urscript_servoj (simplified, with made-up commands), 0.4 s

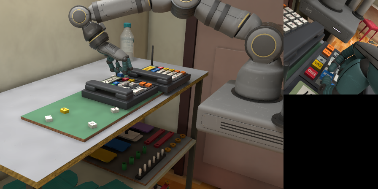R joints -7 62 38 53 -23 113 -138, 447 158 771, 0 -27 -96, -100 -3 0, 5, tips 15 26 91, 15 49 92, 5 37 56. Torso joints 384. Base. Camera -121 992 1094, 47 -80 -36, -85 -52 4
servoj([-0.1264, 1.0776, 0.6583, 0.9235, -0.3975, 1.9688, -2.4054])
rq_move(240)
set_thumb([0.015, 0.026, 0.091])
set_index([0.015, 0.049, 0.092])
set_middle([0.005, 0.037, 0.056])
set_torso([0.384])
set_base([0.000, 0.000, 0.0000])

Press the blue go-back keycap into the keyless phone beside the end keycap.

servoj([-0.1293, 1.0984, 0.6505, 0.9434, -0.4133, 1.9268, -2.4173])
rq_move(255)
set_thumb([0.015, 0.029, 0.090])
set_index([0.016, 0.046, 0.091])
set_base([0.000, 0.000, 0.0003])
